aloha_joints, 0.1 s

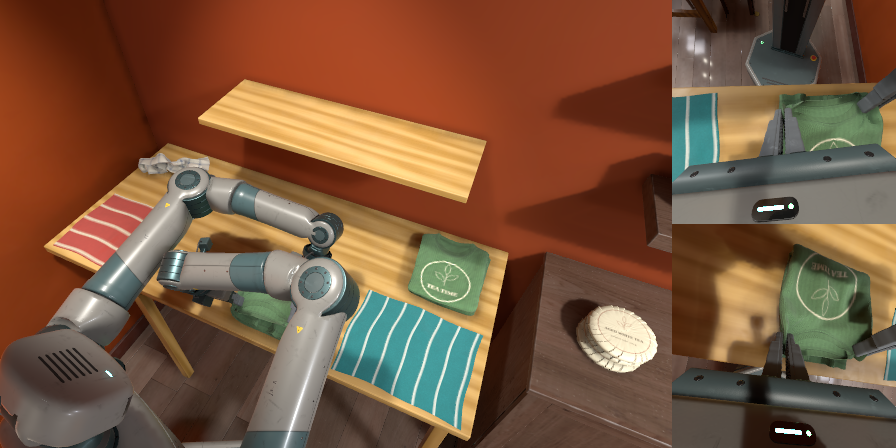R joints 113 -16 -96 106 -93 84 99, 425 210 48, 40 0 -92, 37 -91 16, 7. L joints 100 23 -97 94 127 -94 -85, 492 61 47, -49 -4 -87, -37 91 16, 5. Torso joints 509. Base. Camera 163 -362 983, 51 45 -74, 67 -74 2
[1.748, 0.401, -1.694, 1.648, 2.222, -1.636, -1.481, 0.04, 1.970, -0.276, -1.679, 1.858, -1.618, 1.475, 1.721, 0.05, 0.509, 0.000, 0.000, 0.000]

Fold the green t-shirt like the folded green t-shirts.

[1.757, 0.403, -1.683, 1.643, 2.232, -1.647, -1.481, 0.00, 1.981, -0.268, -1.662, 1.853, -1.605, 1.480, 1.706, 0.04, 0.510, 0.000, 0.000, 0.000]
